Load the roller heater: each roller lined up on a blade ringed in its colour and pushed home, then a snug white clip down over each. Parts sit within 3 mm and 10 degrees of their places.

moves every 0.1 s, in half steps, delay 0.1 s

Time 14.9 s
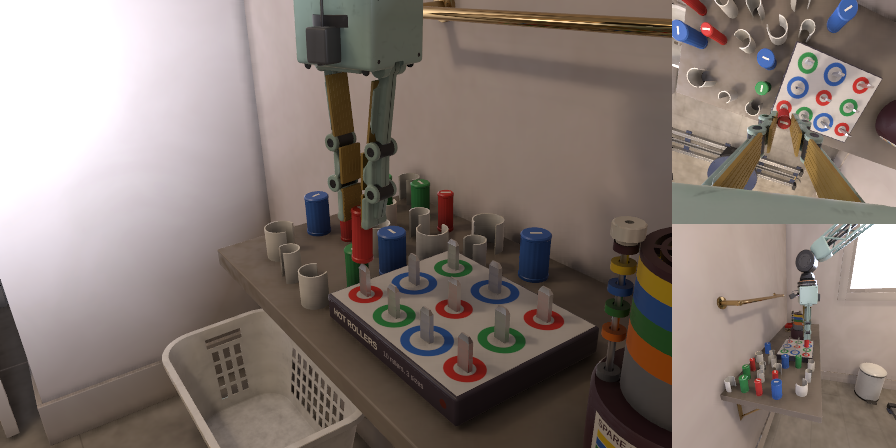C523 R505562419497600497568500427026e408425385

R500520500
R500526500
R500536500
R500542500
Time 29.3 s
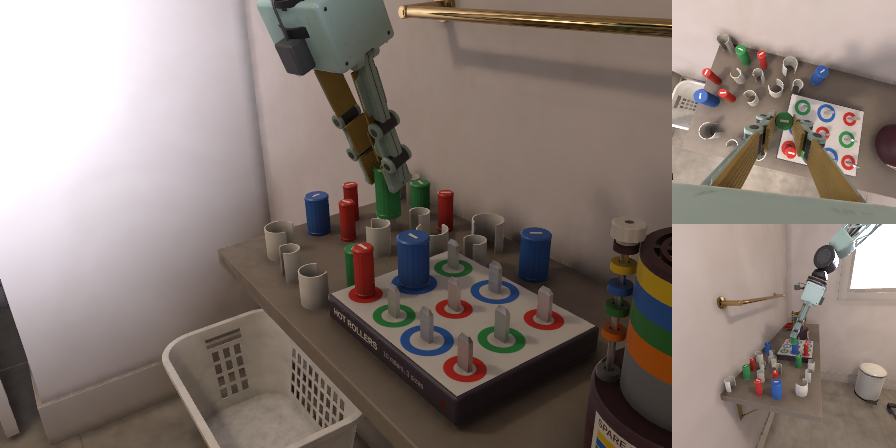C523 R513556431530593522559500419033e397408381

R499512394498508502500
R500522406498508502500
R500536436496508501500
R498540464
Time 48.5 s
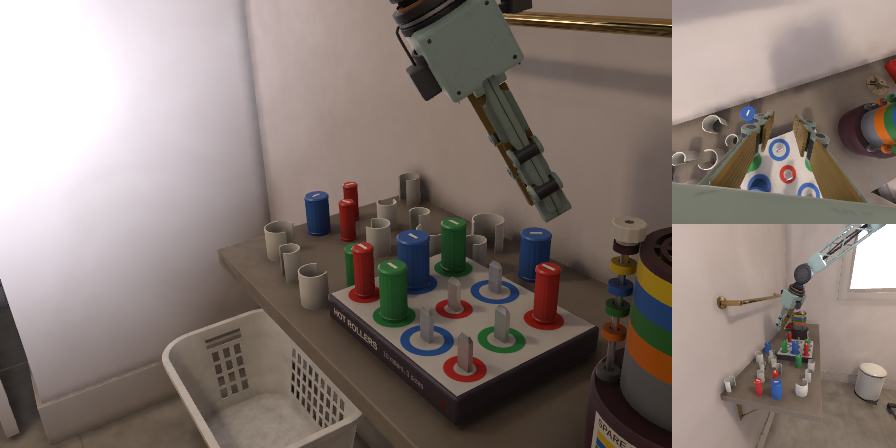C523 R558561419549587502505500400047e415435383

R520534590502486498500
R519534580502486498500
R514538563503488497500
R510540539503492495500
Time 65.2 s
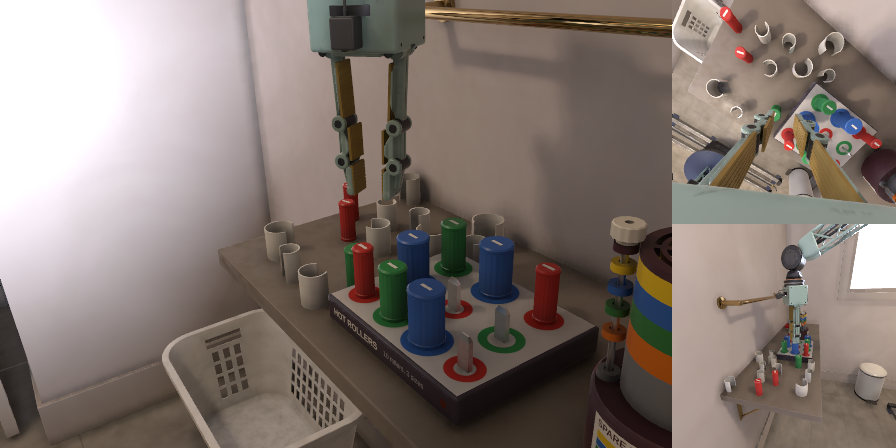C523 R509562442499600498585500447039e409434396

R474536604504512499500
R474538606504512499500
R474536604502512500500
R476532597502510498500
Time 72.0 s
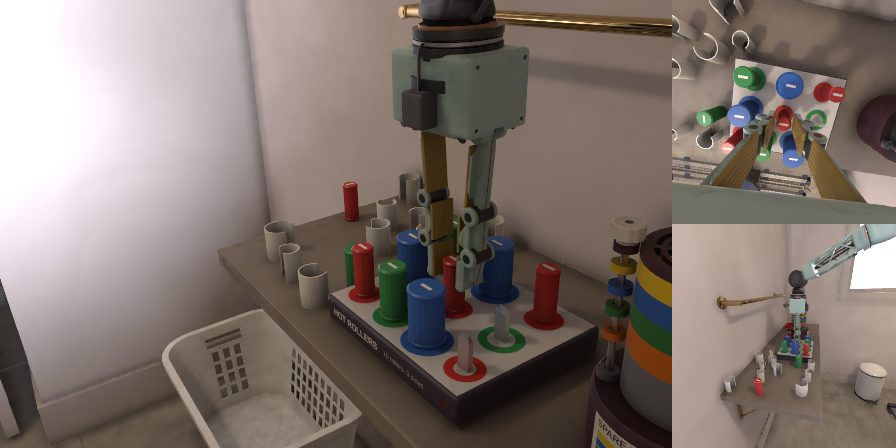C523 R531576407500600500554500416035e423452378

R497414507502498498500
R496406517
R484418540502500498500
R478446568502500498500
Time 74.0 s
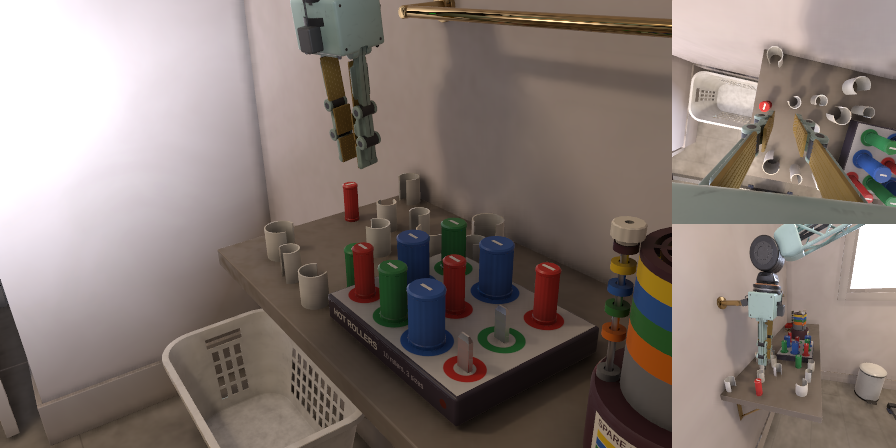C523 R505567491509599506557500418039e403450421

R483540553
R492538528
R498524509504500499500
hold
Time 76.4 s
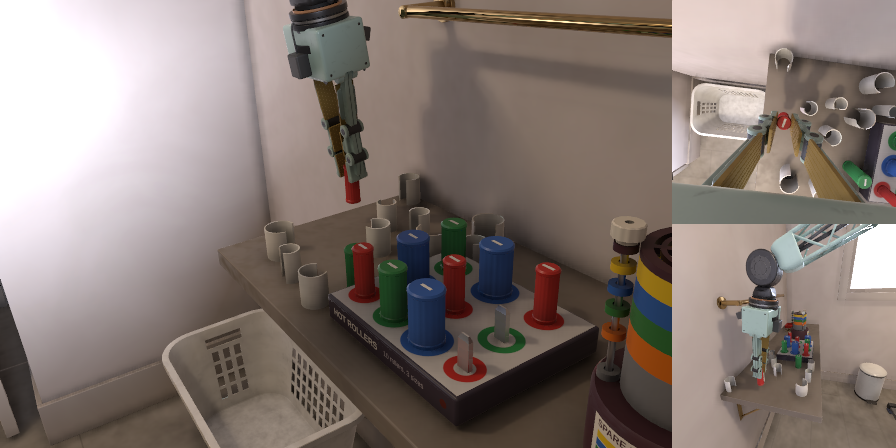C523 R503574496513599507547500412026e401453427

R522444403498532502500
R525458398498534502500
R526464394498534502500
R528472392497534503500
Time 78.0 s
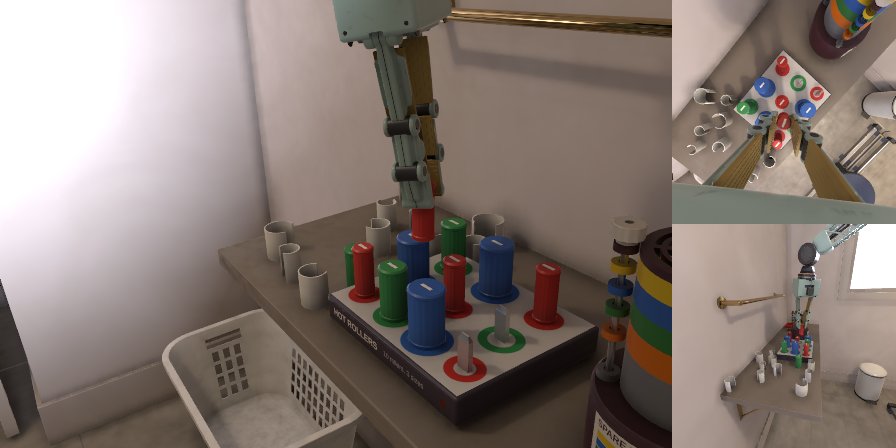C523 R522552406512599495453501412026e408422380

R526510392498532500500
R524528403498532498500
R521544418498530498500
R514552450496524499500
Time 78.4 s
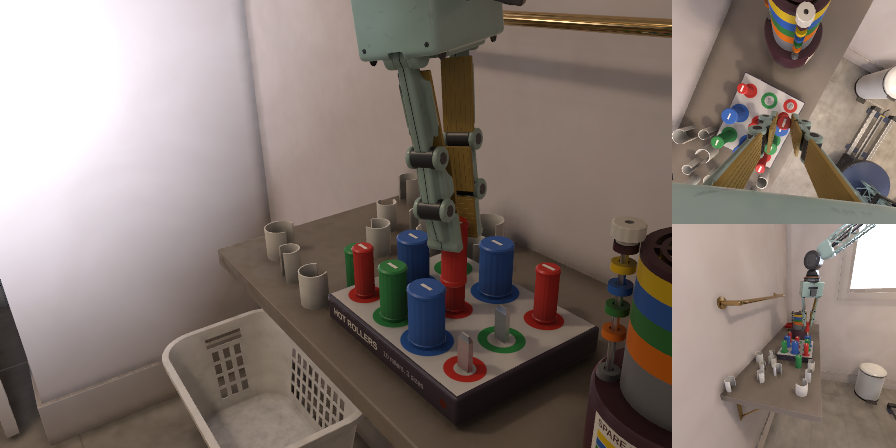C523 R527555384510599492433501426026e412423369

R507550476496516499500
R501530494498508498500
hold
hold
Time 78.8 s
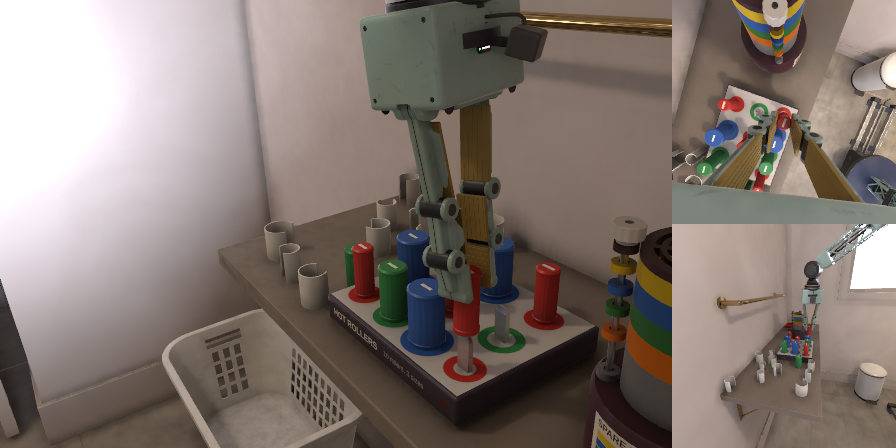C523 R528564379509599490426500433026e416429366

R500498502500500500500
hold
R500508500
R500512500500502500500
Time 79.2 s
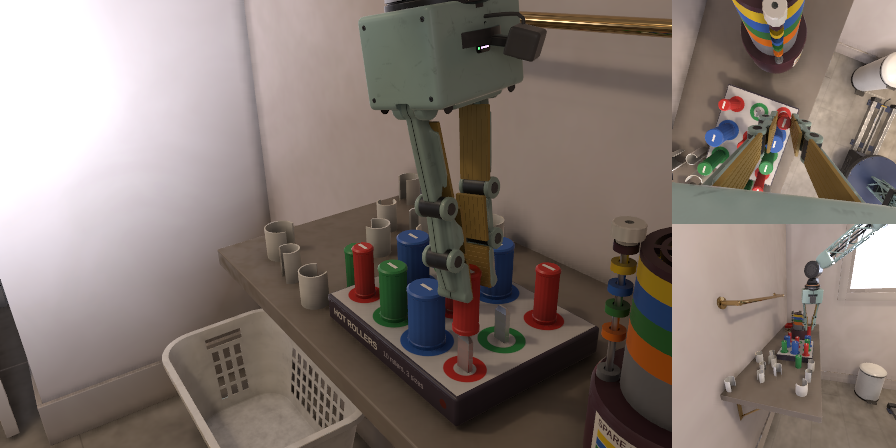C523 R528564379509599490426500433026e416429366

R500520500
R500524500
R500534500
R500542500
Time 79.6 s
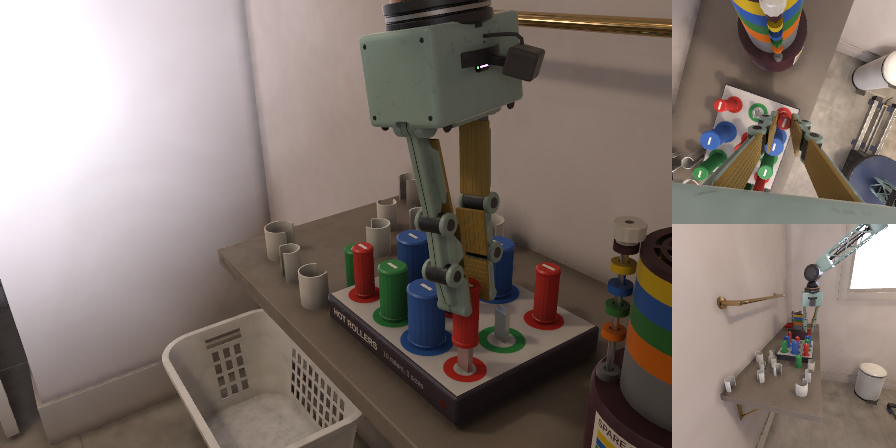C523 R528568379509599490425500434026e416431367

R500540500
R500530500
R500518500
R500514500
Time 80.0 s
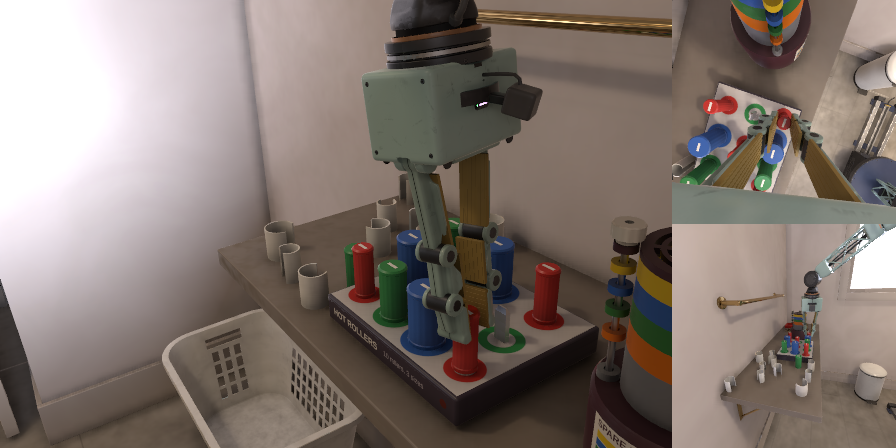C523 R528576379509599490425500434026e419435367

hold
hold
R498508500500500500510
R498508500500500500509
hold
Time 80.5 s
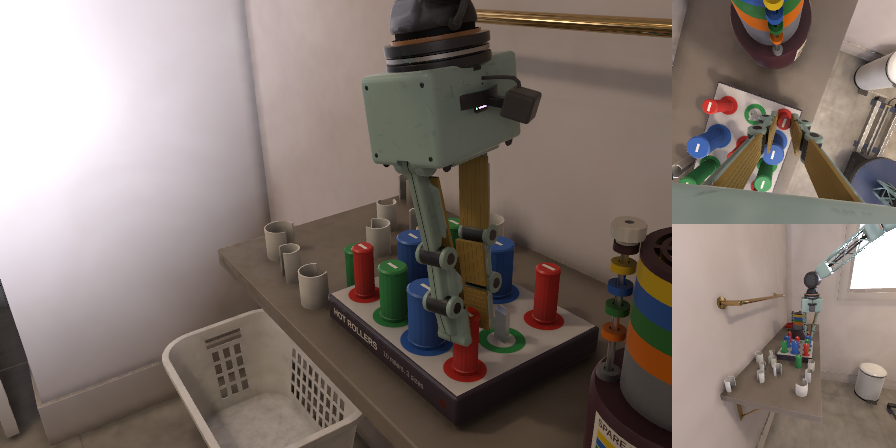C523 R528576379509599490425500434026e419435367

hold
R500484500
R500460500
R494434510502502502500
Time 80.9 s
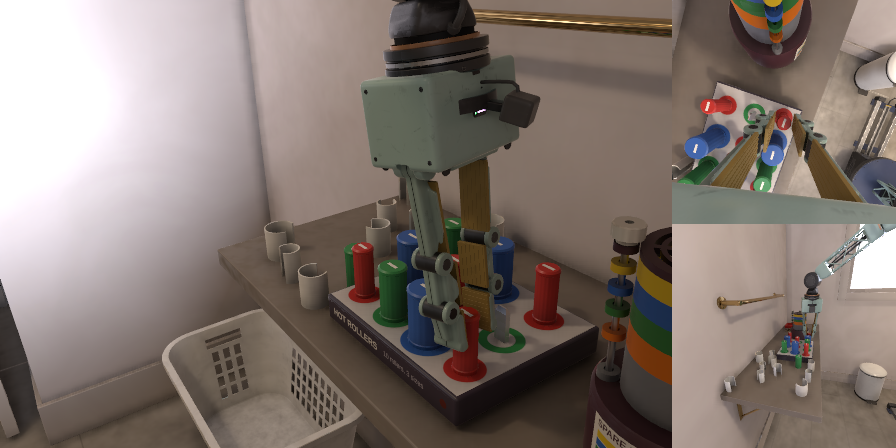C523 R528576379509599490425500434035e419435367

R488420527503502503500
R478432550503504503500
R469456572503504505500
R460480587503504505511
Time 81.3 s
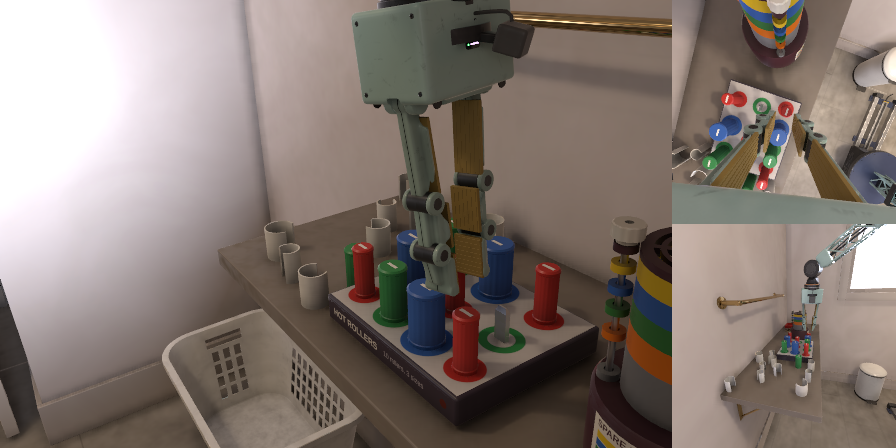C523 R526562384508599491424501435035e414427369

R459500595503504505500
R457506595505504505500
R457508593505504505500
R457508591505504505500
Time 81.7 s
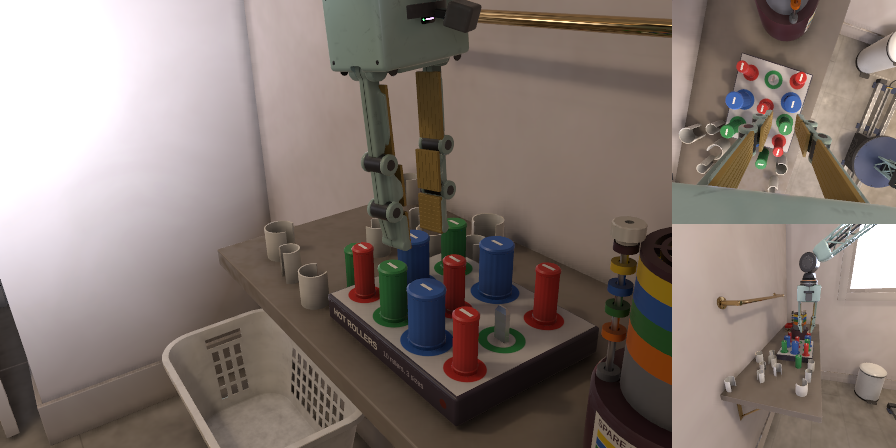C523 R518560404505600494422500437046e410425378

R457508595505504505500
R459514593505504505500
R458518591505504505500
R463532582507504503500
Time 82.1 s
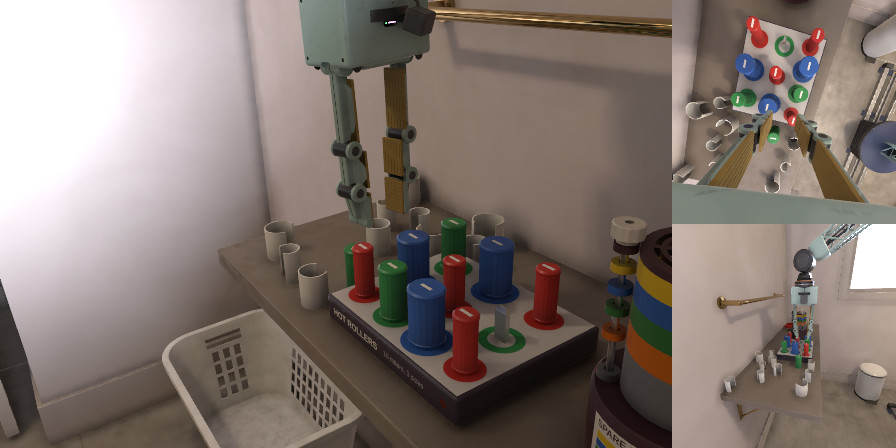C523 R509562424503600496420500440046e408426389

R471550564507504503500
R480558541
R490552521505502503500
R495534507
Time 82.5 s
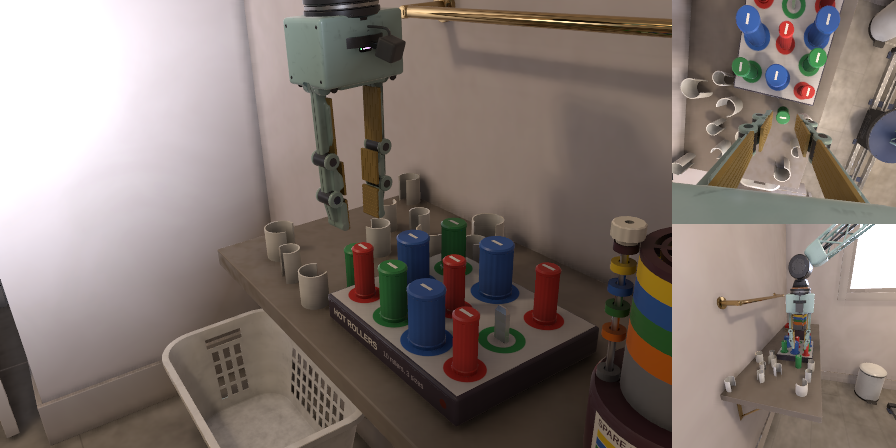C523 R503571438501600498419500442046e407431397

R500518502
R500504500
hold
hold
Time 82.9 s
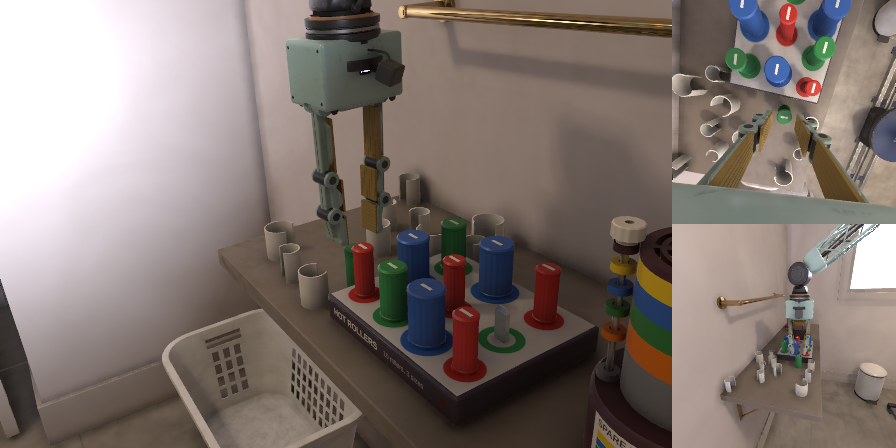C523 R503575439500600500418500442046e408434397

hold
R500530500
R500556500
R500560500
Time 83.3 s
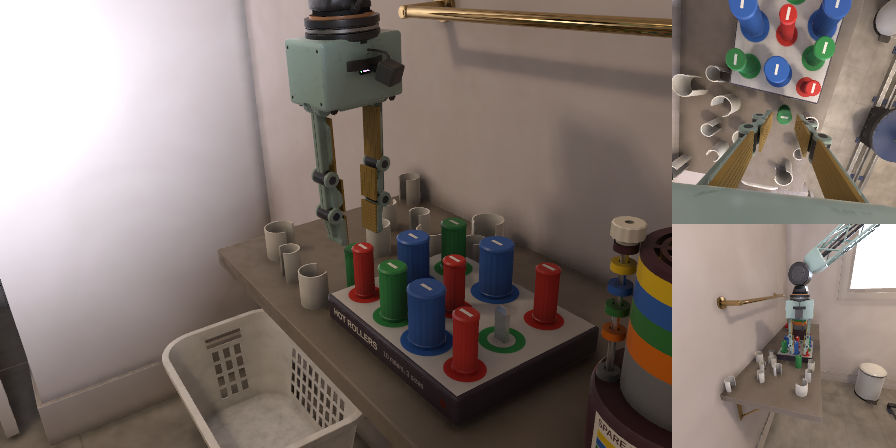C523 R503577439500600500418500442046e409434397

R500538500
R500516500
hold
hold
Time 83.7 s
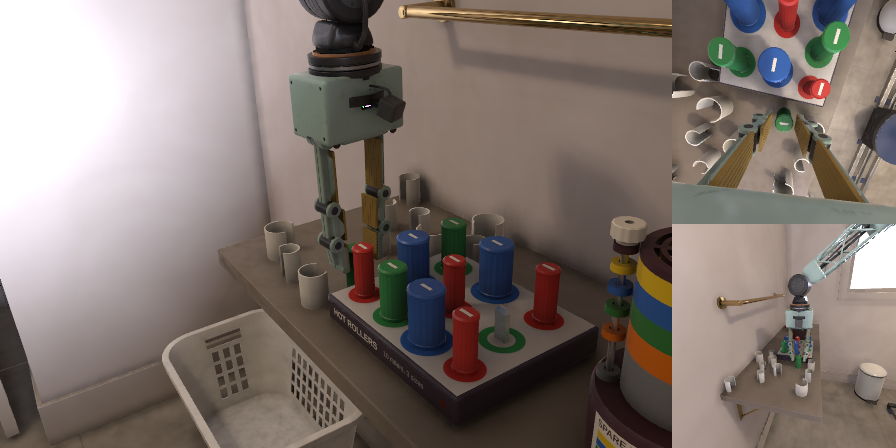C523 R503586439500600500418500442046e411439398

R500498500500500500460
R500500500500500500460
R500500500500500500460
R500498500500500500460
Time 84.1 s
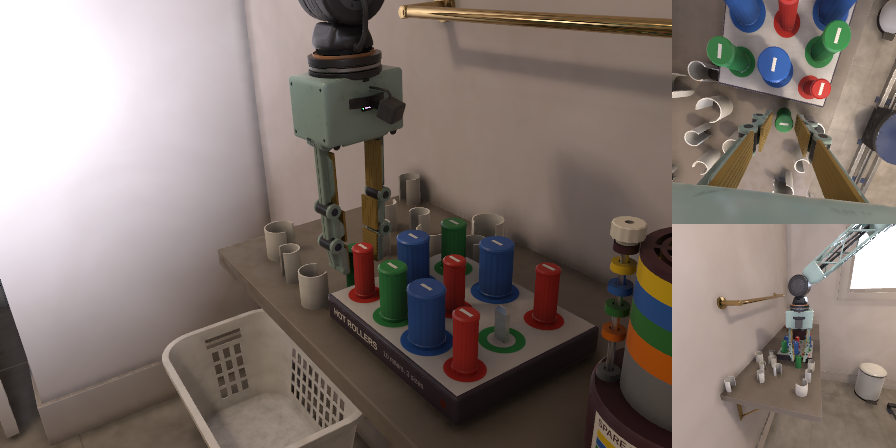C523 R503586439500600500418500442045e411439398

R500500500500500500466
hold
R500496500
R502470500500490500500
R503442497500480500500
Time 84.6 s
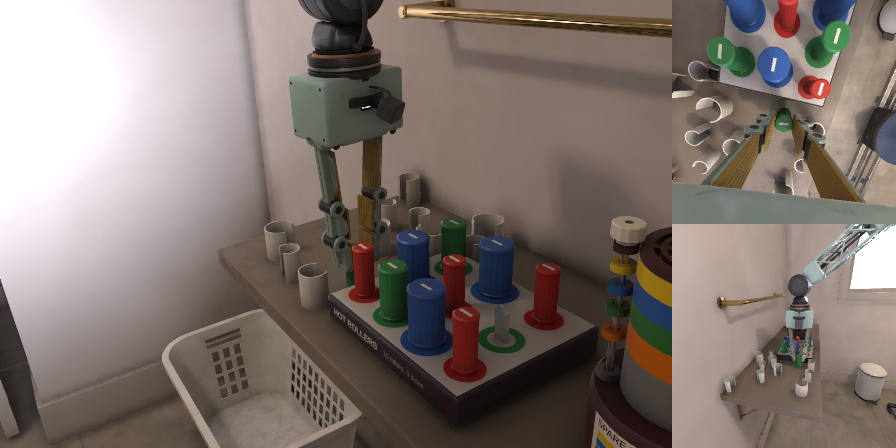C523 R503586439500600500418500442033e411439398

R505422493500470500500
R510422488500464502500
R516424480500462502500
R523426473498462502500
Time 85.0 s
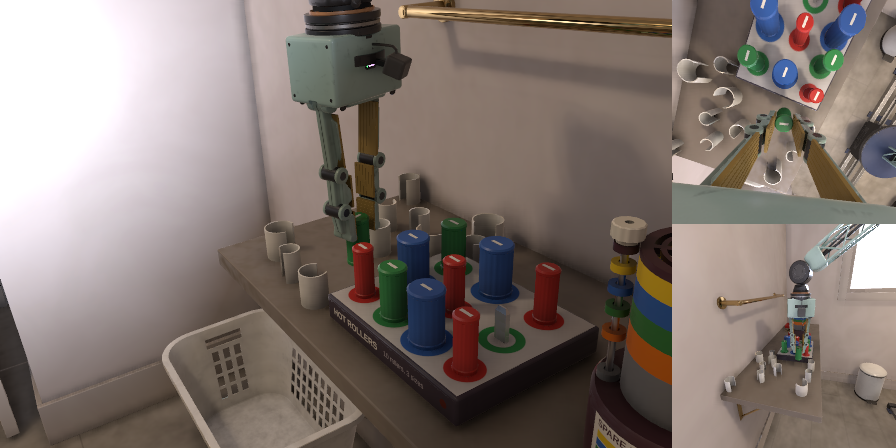C523 R504572437501600500432501427033e408431395

R529436463498462500500
R538442457500460500500
R542454448500460500500
R547464443500462500500
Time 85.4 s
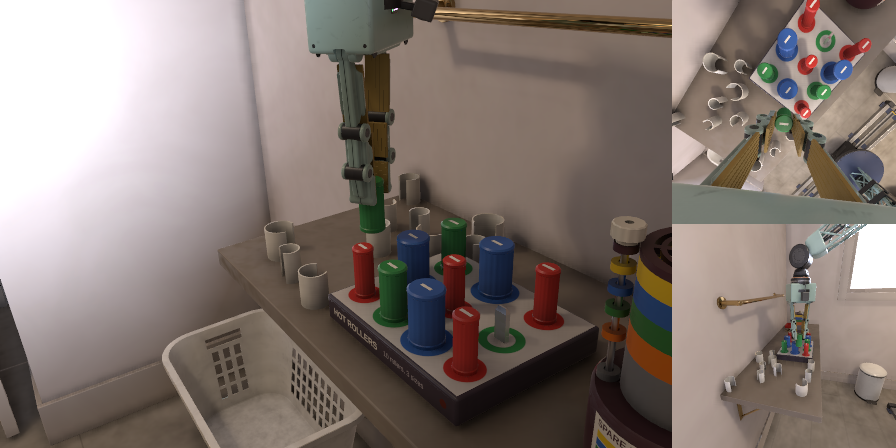C523 R510557430500600500455501411033e408427390

R550476440498462500500
R552484437498462500500
R554492437500462500500
R553494435500462498500
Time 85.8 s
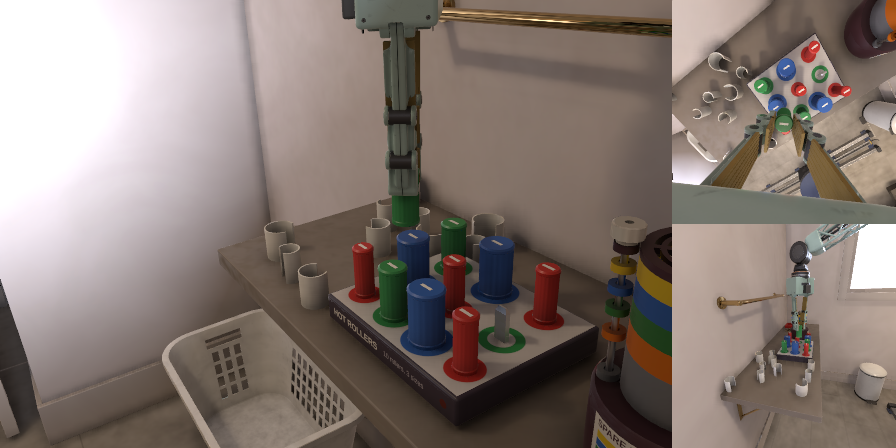C523 R519551417499600500482500402033e413431382

R554502437500460498500
R554506437500460498500
R554512437500462498500
R552522437500462498500
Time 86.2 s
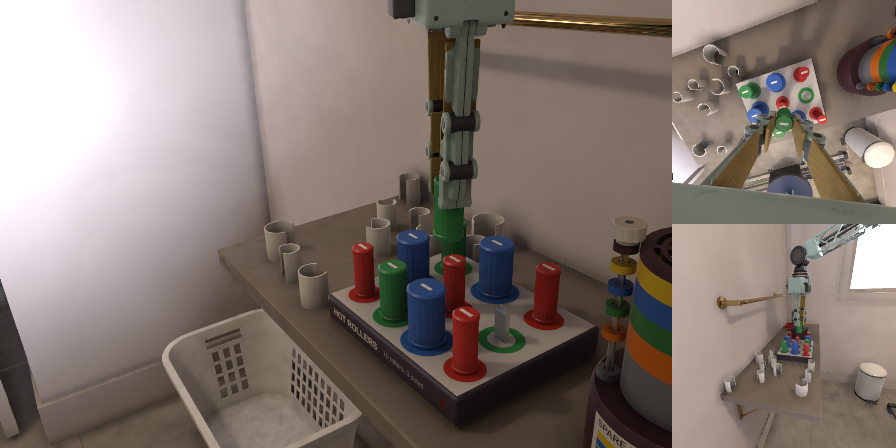C523 R530551404499600501512501401033e419440375

R544538447500462498500
R536548457499464496500
R523550474499470496500
R512542487497478497500
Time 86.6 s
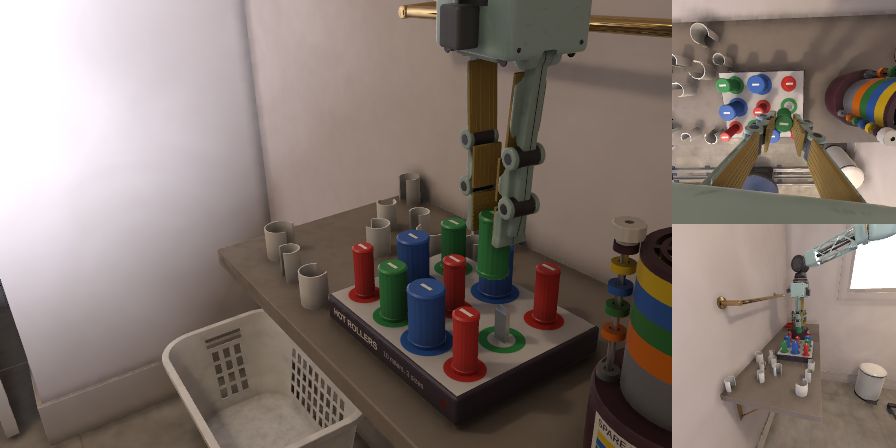C523 R539558392499600501539502408033e426452368

R505526497498488498500
hold
hold
hold
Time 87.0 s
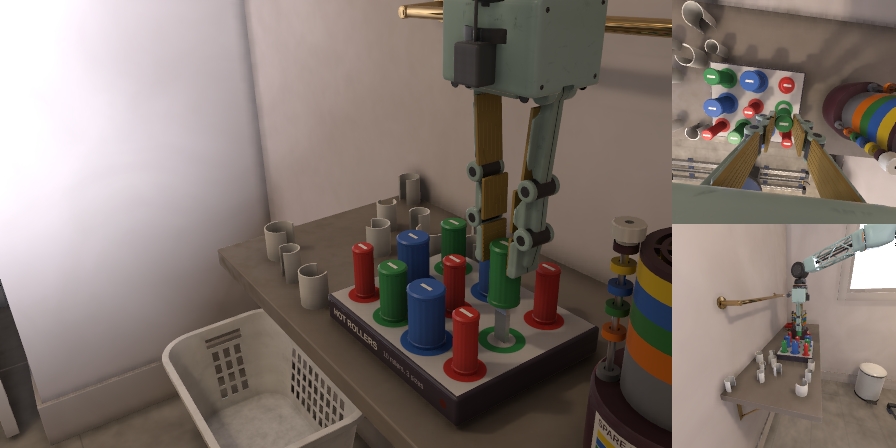C523 R541564390500600500548500412033e427456368

R500506500
R500514500
R500522500
R498526500
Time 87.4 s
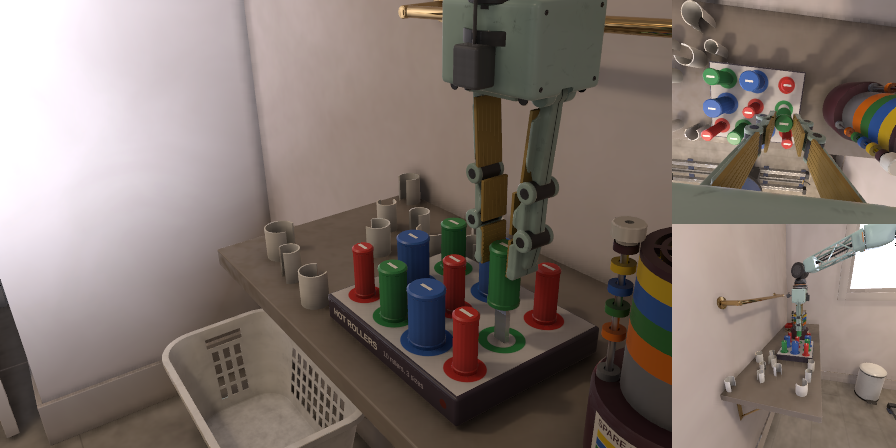C523 R541565390500600500548500412033e427456368

R500534500
R500540500
R500540500
R500528500
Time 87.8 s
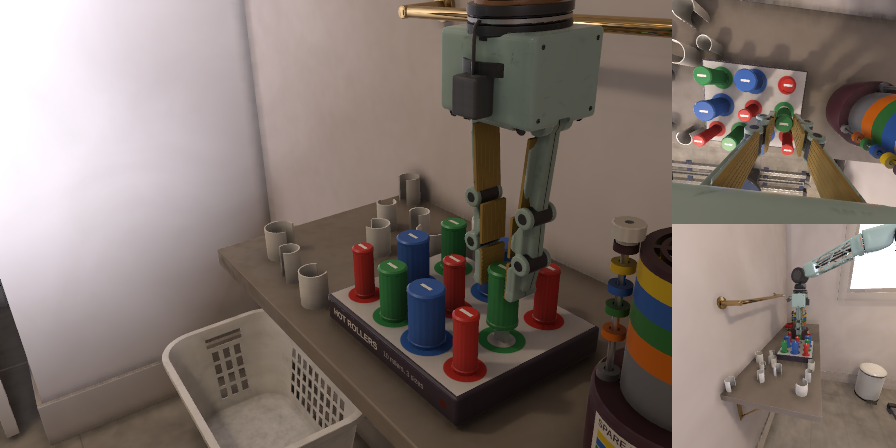C523 R540572390499600500548500412033e428459368

R500518500
R500514500
hold
hold
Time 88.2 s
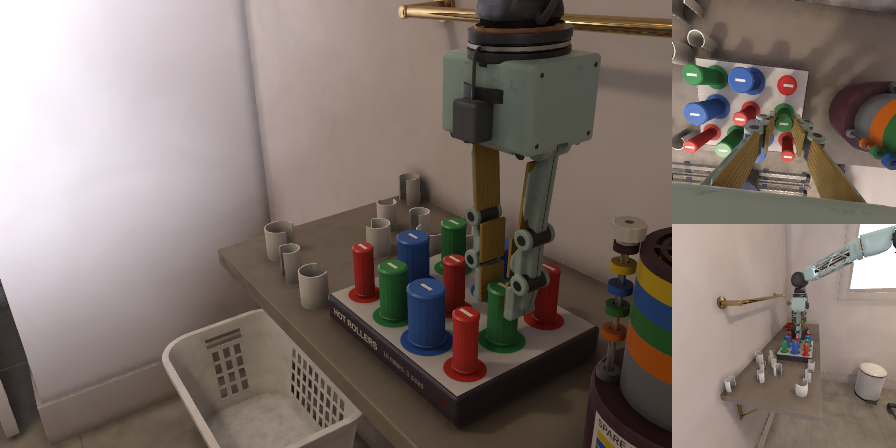C523 R540576390500600500548500412033e429461368

R500506500500500500510
R498506500500500500509
hold
hold
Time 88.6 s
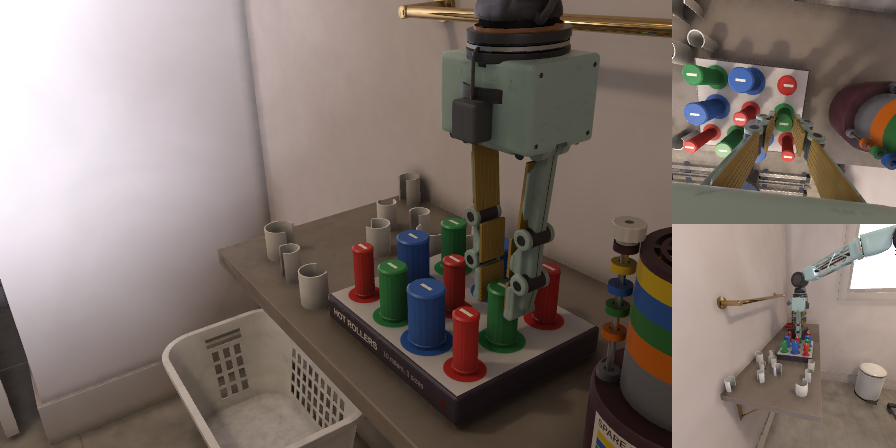C523 R540576390500600500548500412036e429461368

R500506500
hold
R500484500500502500500
R500458500
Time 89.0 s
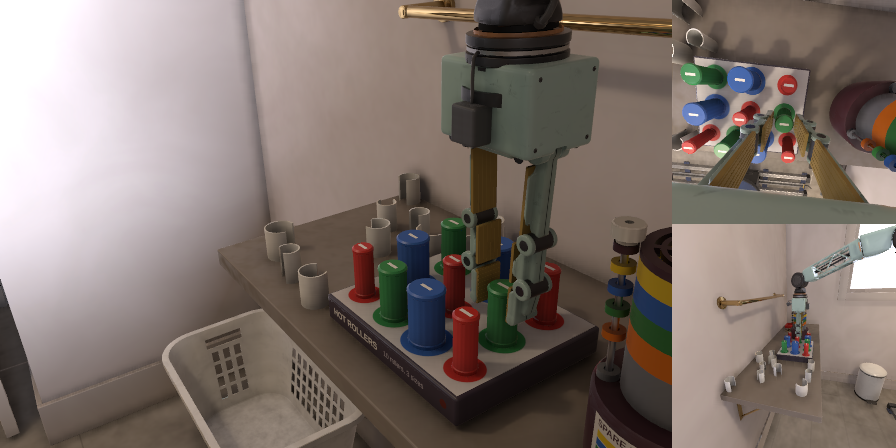C523 R540577390500600500548500412042e429461368

R496428501500504500500
R493408506500506500500
R478412521500508500500
R458434540500510500500
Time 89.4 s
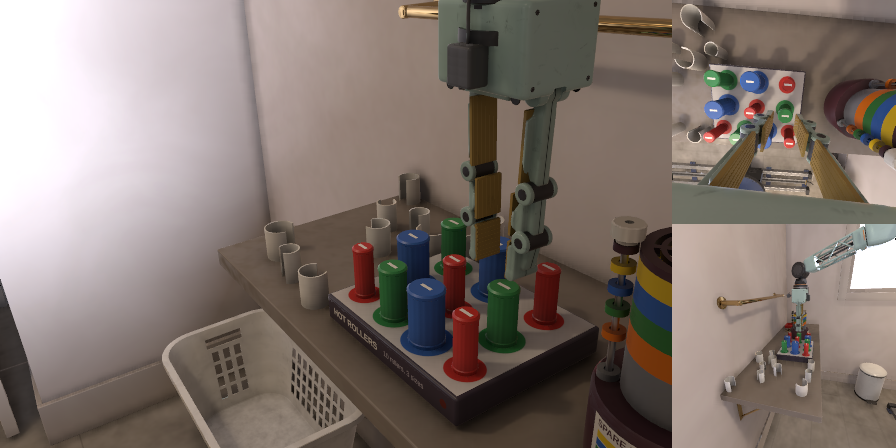C523 R539561391500600500545500410042e426454368

R439470556500510500500
R428500565498508502500
R423520568498508502504
R424526572500510502500
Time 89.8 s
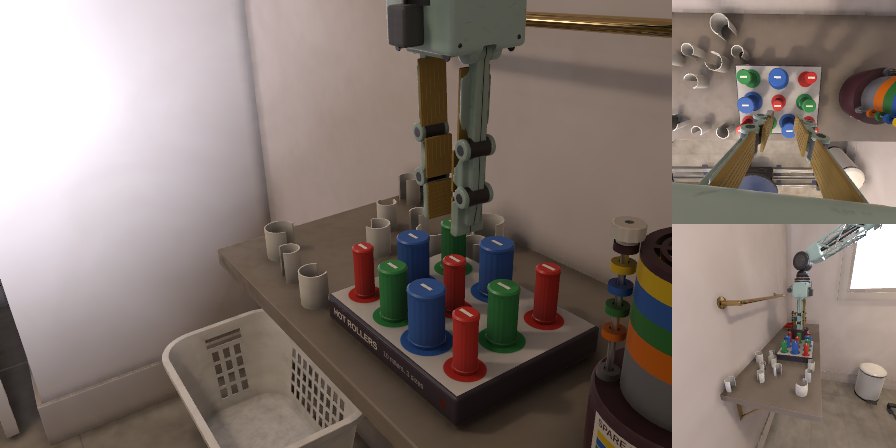C523 R527557403501600500538500408042e418437374

R423522570500510502500
R425524570500508502500
R423526570500508502500
R423524568500508502500
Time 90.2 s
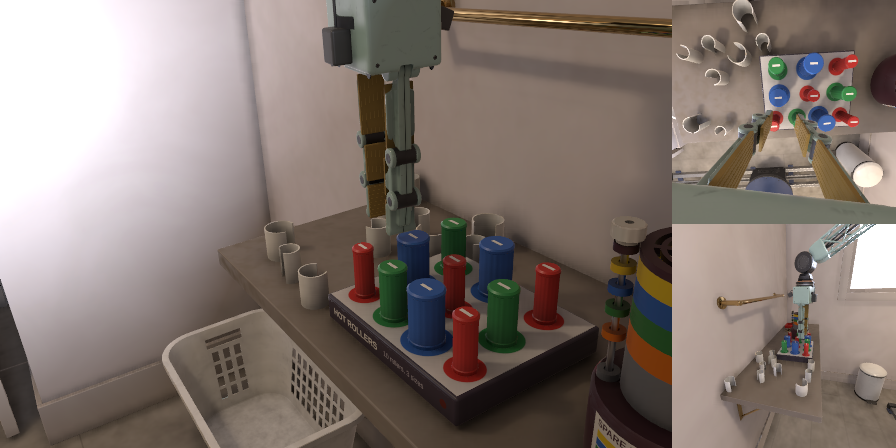C523 R511562419501600500532499405046e410428383

R423524570500510502500
R425524570501510504500
R425526570503508503500
R425528570502508502500
